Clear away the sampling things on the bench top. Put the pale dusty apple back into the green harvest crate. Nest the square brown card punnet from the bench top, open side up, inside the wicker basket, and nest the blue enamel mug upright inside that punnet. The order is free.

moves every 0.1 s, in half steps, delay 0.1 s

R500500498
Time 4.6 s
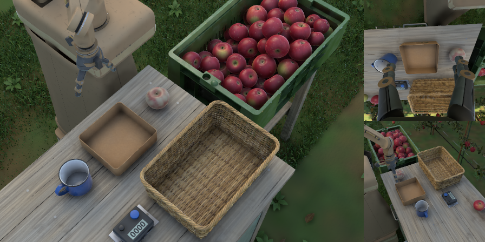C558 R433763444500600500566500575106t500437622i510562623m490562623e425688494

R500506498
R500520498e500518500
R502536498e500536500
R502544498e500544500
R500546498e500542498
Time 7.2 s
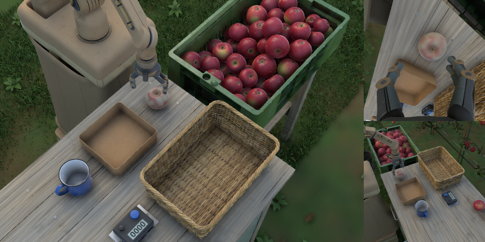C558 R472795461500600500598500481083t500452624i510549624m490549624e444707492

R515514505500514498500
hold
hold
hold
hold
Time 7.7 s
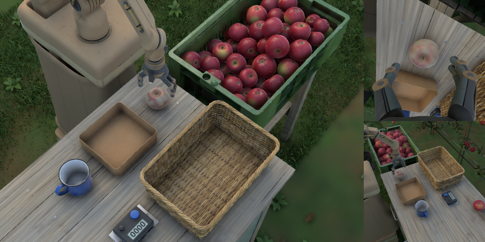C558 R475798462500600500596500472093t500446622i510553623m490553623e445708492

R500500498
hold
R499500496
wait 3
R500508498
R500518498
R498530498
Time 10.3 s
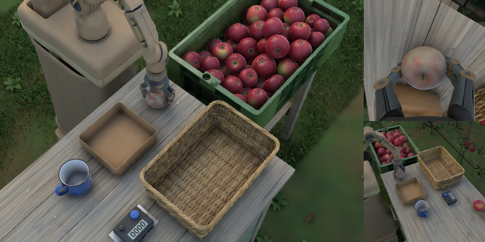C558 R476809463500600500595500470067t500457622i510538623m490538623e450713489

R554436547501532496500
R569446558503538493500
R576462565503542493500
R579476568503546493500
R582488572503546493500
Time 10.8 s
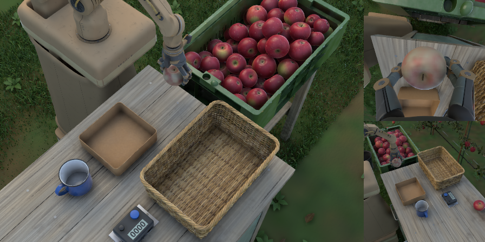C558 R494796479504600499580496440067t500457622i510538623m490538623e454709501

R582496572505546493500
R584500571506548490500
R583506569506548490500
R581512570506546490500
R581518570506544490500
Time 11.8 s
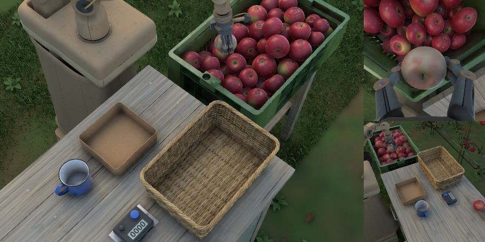C558 R534802513515599499515496401067t500457622i510538623m490538623e474731515

hold
hold
R506510490501500496500
R513526485500500492500
R517548478500500490500
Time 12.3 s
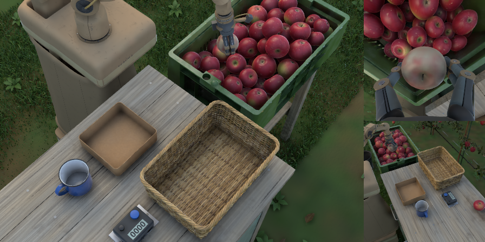C558 R535804512518598499515497401067t500457622i510538623m490538623e474732514

R519566475499500488500
R514576482498500490500
R506576490
R499562496
R498540498502500498500
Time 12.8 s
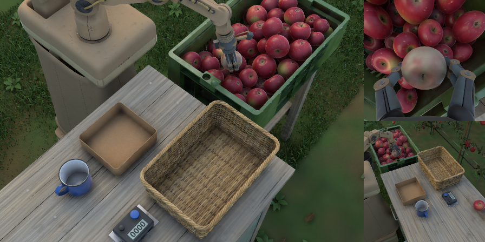C558 R539823508524597498515494401067t500457622i510538623m490538623e478745512

R500518498
R500504498
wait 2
R498498498
R498500498
R498504498
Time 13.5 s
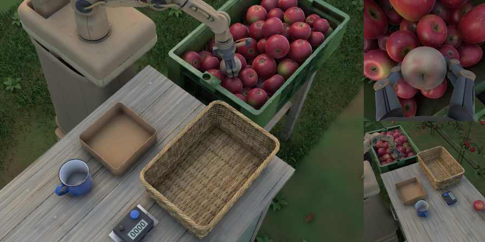C558 R539827508525597499515495401067t500457622i510538623m490538623e478747512

R498508498
R498508498
R498498498
R500496498
hold
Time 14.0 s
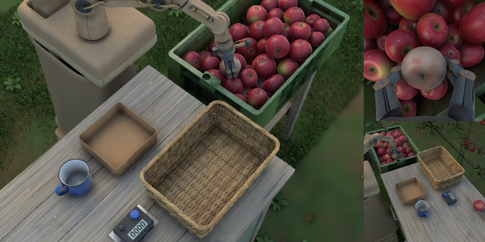C558 R539828508525597498515495401067t500457622i510538623m490538623e478747512

hold
hold
hold
R498500500t500509500i500492500m500493500
R496500499t500503500i500497500m500498500
Rt500499500i500501500m500501500
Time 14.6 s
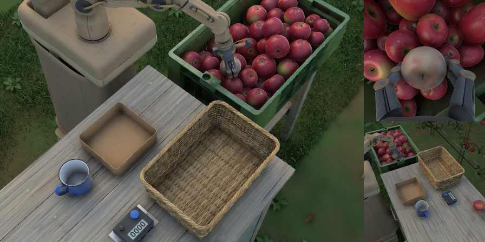C558 R539828508525597499515495401067t500457622i510538623m490538623e478747512

Rt500499500i500501500m500501500
Rt500499500i500502500m500502500
Rt500498500i500503500m500503500
Rt500495500i500507500m500509500
Rm500511500
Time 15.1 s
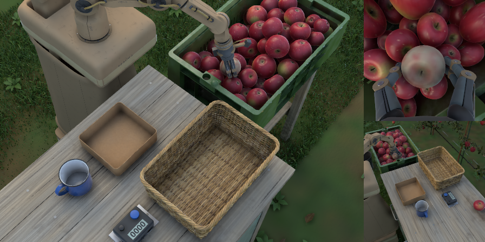C558 R539828508525597499514495401074t500452622i510541623m490539623e478747512

Rt500497500i500505500m500511500
R500500498t500499500m500511499
Rt500502500m500511499
Rt500503500m500502500
R496490499m500497500
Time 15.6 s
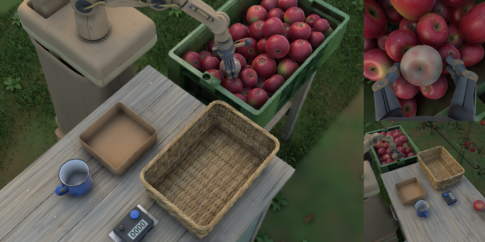C558 R539828508525597499514495401085t500450622i510547623m490552623e478747512

R492474500t500503500
R485454499
R481434498t500501500i500499500m500498500
R471424490497502497500t500499500i500493500m500493500
R459424481494506493500i500488500m500488500
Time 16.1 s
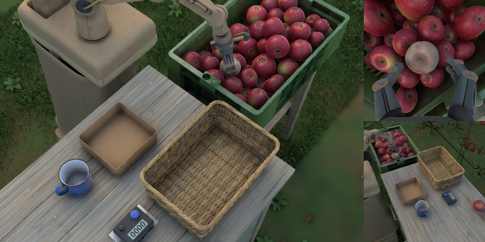C558 R535814507527596498514494401080t500452622i510546623m490547623e474731512

R445436467492512494500i500488500m500487500
R434450453492516494500i500488500m500487500
R428466443494516493500i500488500m500487500
R424478437494518493500i500488500m500488500
R423486433496520493500i500489500m500489500
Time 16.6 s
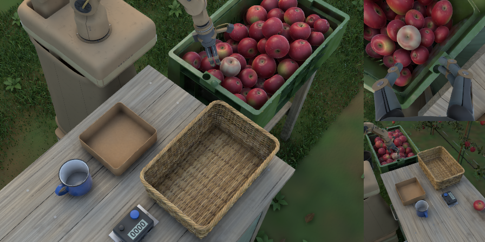C558 R519801496533594489501488401064t500451622i510529623m490530623e459712509

R423490433496522493500t500510501i500498500m500499500
R423494431498522492500t500506500i500499500m500500501
R423496431498522492500t500510500i500497500m500497500
R423496429498524490500t500512500
R422496425499526488500t500514500m500496500
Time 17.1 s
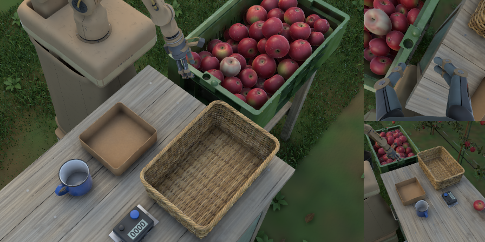C558 R497799479538590480479487403049t500459622i510522623m490523623e447704503

R419496422499528486500t500512500
R417496422498528484500t500512500
R417498424498528484500t500503499i500497499m500497499
R418498426500530484500t500501500i500500501m500499500
R420500426498530482500t500504500i500501500
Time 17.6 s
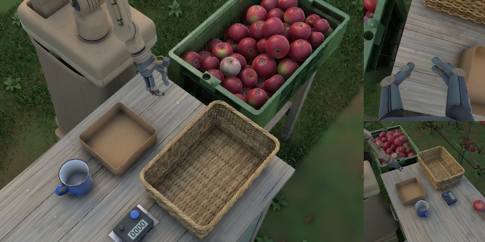C558 R475799459545584469453492412030t500475622i510519623m490520623e435703494

R420502428498530480500t500506499i500498499m500498499
R433502439498526484500t500501500i500501500m500501500
R451502456497520488500t500501500
R473500473497512495500t500501501
R491500488
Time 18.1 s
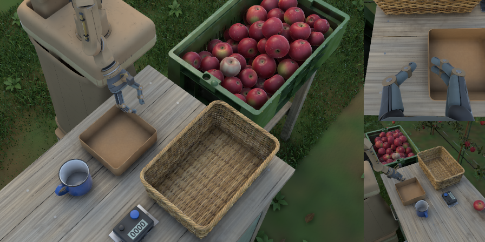C558 R458799444549576457434500425028t500478622i510520623m490520623e427705486

Rt500501500
hold
hold
R503502495499500496500
R508502492496500493500
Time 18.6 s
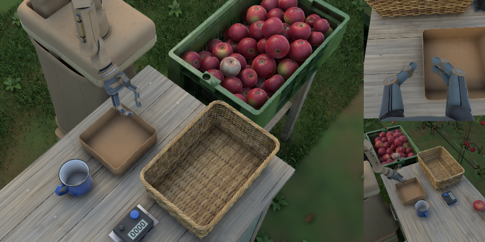C558 R458799444550575456434500425027t500479622i510520623m490520623e427706486

R510512492494500491500
R508528492494498493500t500501500i500499500m500499500
R505538495497500497500t500505500i500495500m500496500
R502538498
R500532498t500505500i500495500m500496500
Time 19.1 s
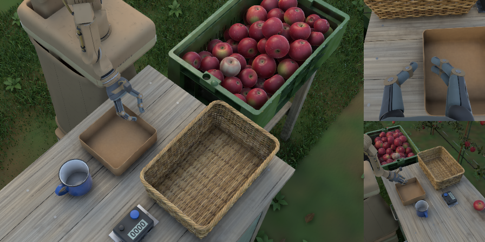C558 R460807442553571453434500425020t500483622i510517623m490517623e428713477

R500522498t500505500i500495500m500496500
R500512500t500505500i500495500m500496500
R500504500t500505500i500495500m500496500
Rt500505500i500495500m500496500
Rt500505500i500495500m500496500
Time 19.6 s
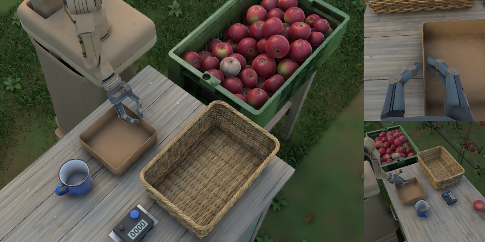C558 R460809442553571453434500425008t500489622i510511623m490513623e428716474

Rt500505500i500494500m500495500
Rt500505500i500494500m500495500
Rt500503500i500495500m500495500
Rt500500499i500499499m500495500
Rt500503499i500496499m500499500
Rt500508496i500493497m500496498
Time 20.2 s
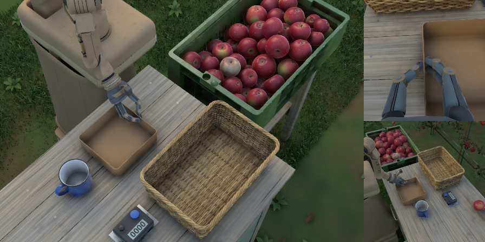C558 R460809442553571453434500425001t500492623i510507624m490507624e428716474

Rt500514493i500489495m500493496
Rt500516492i500487494m500491495
hold
Rt500514493m500491496
hold
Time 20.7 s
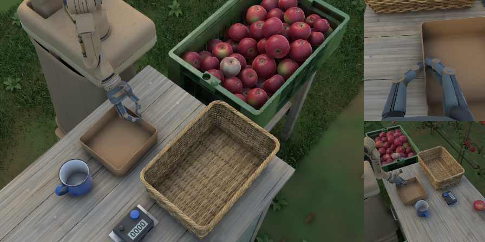C558 R460809442553571453434500425000t500494622i510506624m490507623e428716474

hold
R502488498498502500500
R505472497
R509448496497504503500
R513426493495506503500
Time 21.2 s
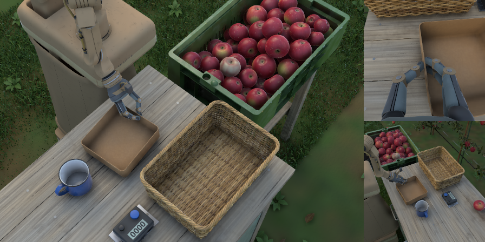C558 R461802442551570451432498427000t500494622i510506624m490507623e429710480

R515428495495506503500
R513446495494504501500
R507470496496502501500
hold
R501500496
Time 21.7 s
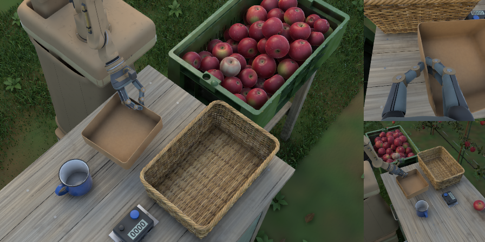C558 R463790441548569447430494429000t500495622i510506624m490507623e429702493

hold
R500500498t500513494m500489495
hold
R502496498500502500500
R505480497498504498500
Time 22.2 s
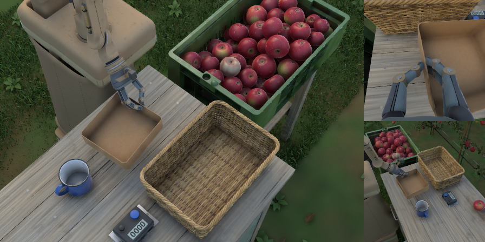C558 R463789441548569446429494430000t500495622i510506624m490507623e429702493

R511462493498506498500
R522442489498508500500
R535428484496510501500
R549430479498510500500
R563440471500508500500
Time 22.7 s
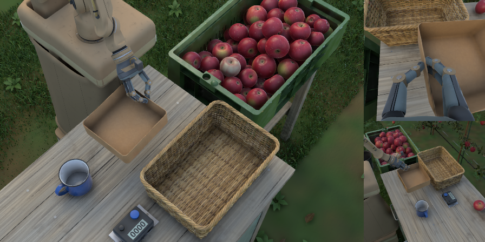C558 R471774438543568441424492435000t500495622i510507624m490507623e428698504

R578452462500506498500
R585464458502502498500
R591478457
R593488456502500500500
R593496456
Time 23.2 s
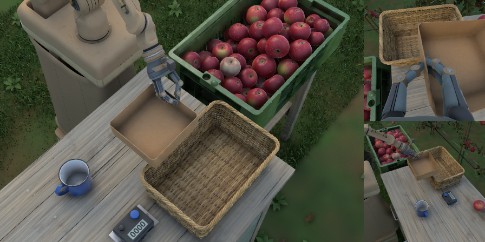C558 R495765427542569441422494438000t500495622i510506624m490507623e439703496

R593500456502500498500
R587504458
R577510460
R568518464
R557528469
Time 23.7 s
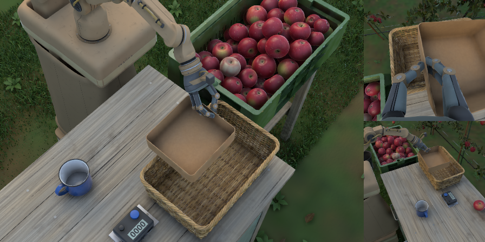C558 R520767416542570442422495438000t500495622i510507624m490507623e456720486

R545546473500500498500
R534566478
R517582486500498500500t500512494i500486493
R506588490
R500588492
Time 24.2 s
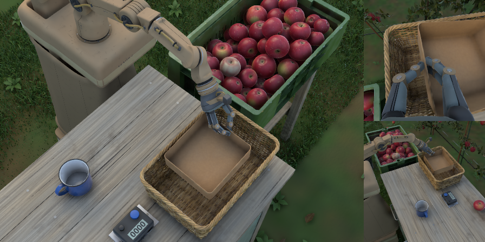C558 R527785413542570442422495437000t500495622i510506624m490507623e463739480

R501580494502500498500
R501568496
R500554498
R498534498
R498518498
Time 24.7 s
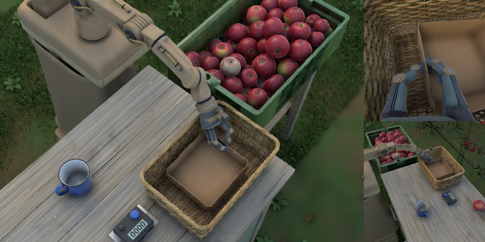C558 R527802412543570443422496437000t500495622i510506624m490507623e464750479

hold
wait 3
Rt500508497i500491496m500493497
R498500500t500502499i500498499m500498499
Rt500499500i500501500m500501500
Rt500499500i500501500m500501500
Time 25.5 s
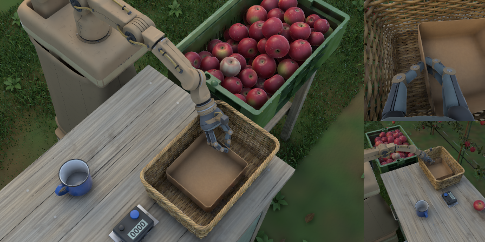C558 R527803412543570443422496437001t500493623i510508624m490508623e464750479

Rt500498500i500502500m500502500
Rt500498500i500502500m500502500
Rt500492499i500507499m500507499
Rt500491500i500509499m500508500
Rt500492500i500507499m500506500
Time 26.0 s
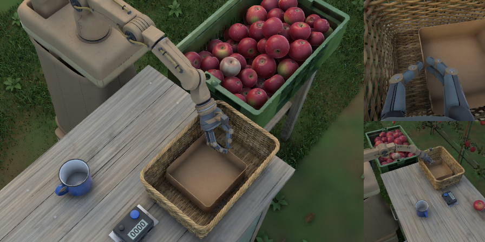C558 R527803412543570443422496437012t500487622i510513624m490514623e464750479

hold
R498496498
R494482501
R491466506
R486442509
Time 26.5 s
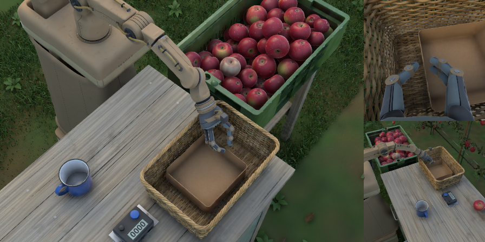C558 R526799413543570443422496437020t500482622i510517623m490517623e463744479

R478420513t500498500i500502500m500503500
R459414511t500492500i500508500m500508500
R440418505502502498500t500487500i500513500m500513500
R415440497503508495500t500483500i500517500m500517500
R399464488505514497500t500481500i500519500m500519500
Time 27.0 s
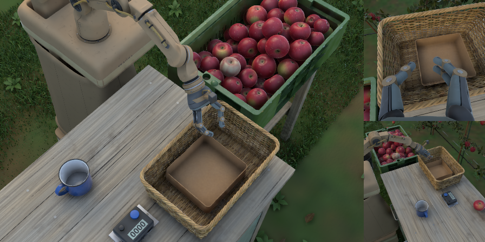C558 R513778415543569442421499439042t500471623i510528623m490528623e453720484

R393486481506516501500t500481500i500519500m500520500
R390502476506518501500t500483500i500519500m500520500
R389512474504520501500t500482499i500518499m500519499
R389516474504522501500i500513499
R389518474502522500500
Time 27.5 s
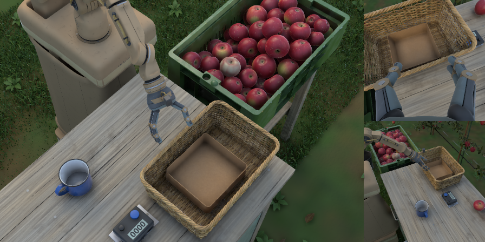C558 R483778410534572439411502454096t500445622i510555623m490555623e440711484

R389518474502524500500t500496500
R391520473500524502500m500501500
R391520471500524502500t500499500
R389520472498524500500
R391520471496524501500
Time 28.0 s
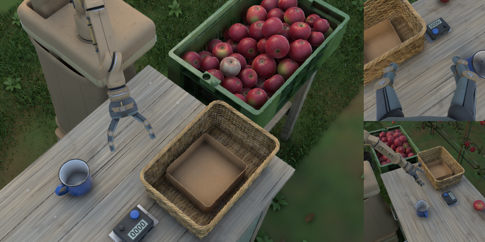C558 R454784405520571433404503474102t500441622i510557623m490558623e431709482

R391522473497524503500
R392522475497524503500
R394522475495526503500
R398522476495524503500
R418520482497520503500
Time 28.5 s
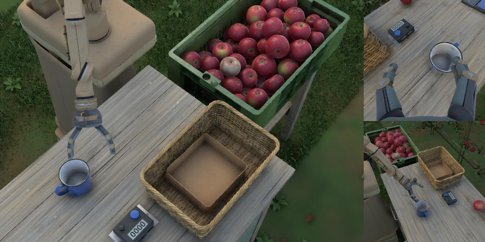C558 R426789399504568427400501495102t500441622i510557623m490558623e422712477

R444514486497514503500
R472508492497508503500
R491502496
hold
hold
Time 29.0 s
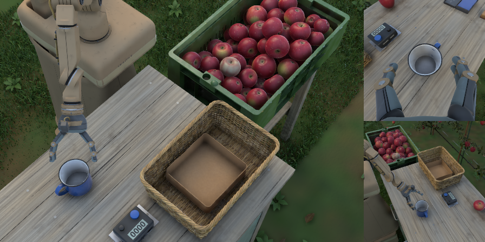C558 R419791397498567426400499502102t500441622i510557623m490558623e420714475

R498512492
R499526486
R499538478
R498546474502500498500t500503500i500497500m500496500
R497540478t500509500i500491500m500491500
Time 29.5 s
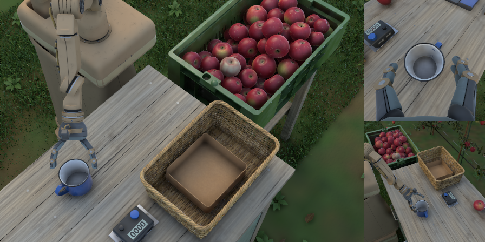C558 R418799393499567426400500502101t500442622i510557623m490557623e420721470

R498528484500502500500t500512500i500488500m500487500
R500514492t500510500i500488500m500488500
Rt500507500i500490500m500490500
Rt500494500i500495500m500495500
Rt500497501i500498501m500498501
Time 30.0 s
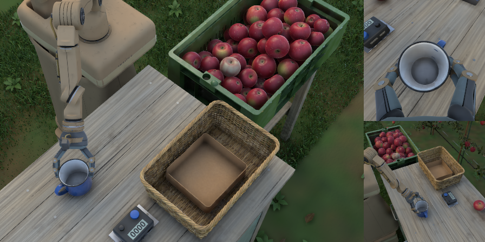C558 R418803391498567426400500503080t500449622i510543623m490543623e420724468

Rt500505502i500496501m500495501
Rt500513501i500491500m500490500
Rt500513501i500489500m500489500
Rt500515500i500485499m500485499
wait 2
R512484499500496500500t500515500
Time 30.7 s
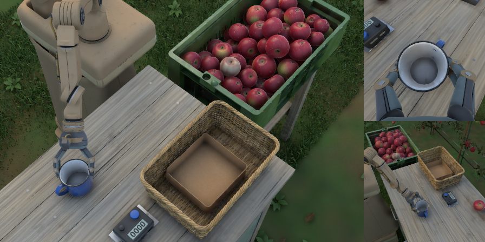C558 R418803391498567426400500502076t500451623i510541623m490541623e420724468

R527464502502494502500
R544442504502492502500
R561426507504486499500
R569420507504482499500
R573420506502482500500
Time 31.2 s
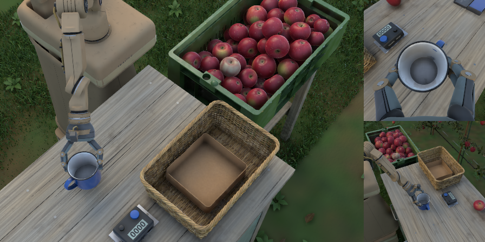C558 R429789392504569428400500493076t500451622i510541623m490541623e424715475

R579426507503480497500
R579432507503480497500
R567448505502482498500
R548466504500486498500
R527484500
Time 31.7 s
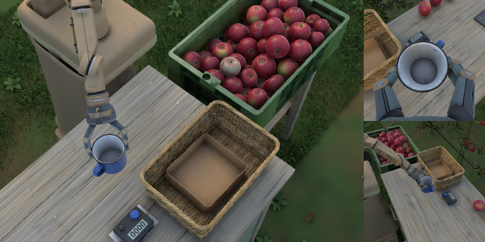C558 R449771394518570431403501476076t500451622i510541623m490541623e429710481

hold
hold
hold
R519490502502494498500
R542482505502488498500
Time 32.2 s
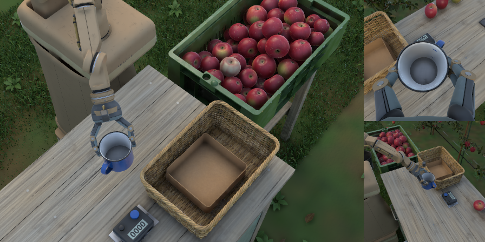C558 R452769394521570432404502473076t500451622i510541623m490541623e429710481

R571474505500482498500
R594470506500478498500
R603472510500474498500
R607478511497474497500
R608486508497474497500
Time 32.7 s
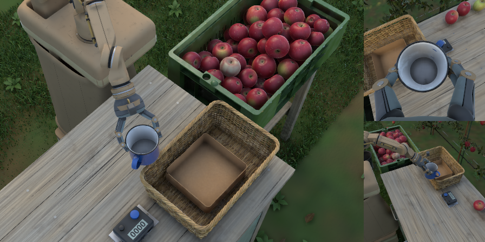C558 R474763396533570437410503456076t500451622i510541623m490541623e437713480

R608492508495474497500
R607502509495474495500
R604514507495474495500
R595536505495478497500
R581558504495484497500
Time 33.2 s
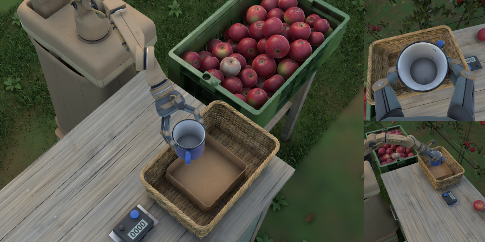C558 R504764399549566444423502436076t500451622i510541623m490541623e449726475

R551578501498490498500
R526592496500496502500
R511594493
R503588495500500502500
R500576498
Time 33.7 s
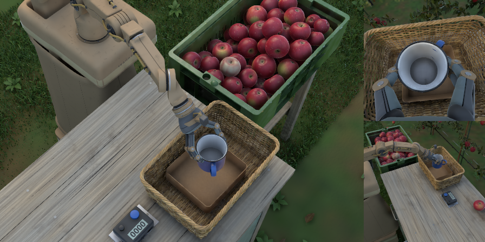C558 R514787398552566446427501432076t500451622i510541623m490541623e454742471

R500560498500502502500
R500540498
R500522498
R498508498
R498502498
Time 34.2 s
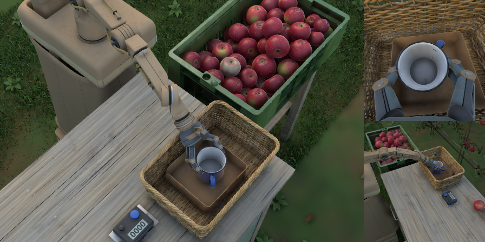C558 R515799398551567446427500432076t500451622i510541623m490541623e455750471

hold
hold
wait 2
R498498500
hold
hold
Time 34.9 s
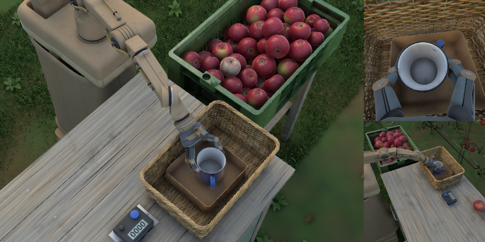C558 R515799398550567446427500432076t500451622i510541623m490541623e455749471

Rt500512501i500490500m500490500
R496498501t500504501i500497500m500497500
Rt500499500i500501500m500501500
Rt500499500i500501500m500501500
Rt500498500i500502500m500502500
R500500500t500498500i500502500m500502500
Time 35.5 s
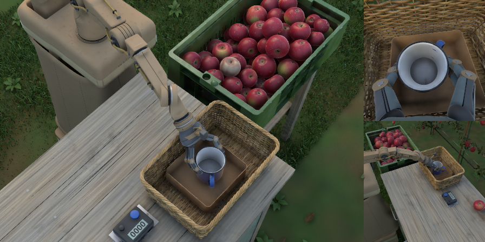C558 R514799398550567446427500432080t500449622i510543623m490543623e455748471

Rt500495500i500507500m500507500
R498498498t500493500i500512500m500512500
R494486501t500491499i500512500m500512500
R491470506500500502500t500494500
R485448514500502502500t500499500i500503500
